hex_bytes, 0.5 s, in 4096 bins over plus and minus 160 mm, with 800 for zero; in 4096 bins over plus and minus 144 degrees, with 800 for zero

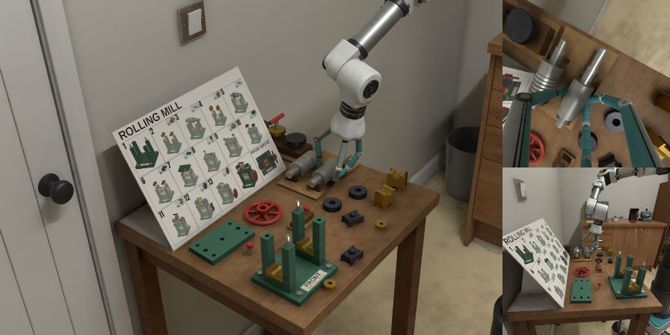R 159 948 1422, -17 98 14, 74 22 -63, 24, tips 0 -45 201, 4 2 198, -4 2 198. Base. Camera 972, -3 54 84, 100 6 0

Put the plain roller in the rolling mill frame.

78C7CD639800800800D76800800800800800800800800800800800800
